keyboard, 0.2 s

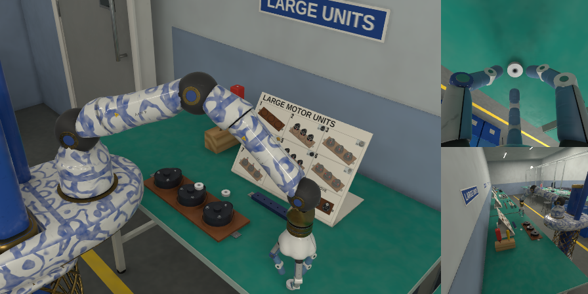R 188 830 765, 0 100 0, 87 0 -50, 41, tips 0 -28 147, 24 15 147, -25 14 147. Base. Camera 871, 0 51 86, 100 -1 0

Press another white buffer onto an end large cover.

> f4 x1
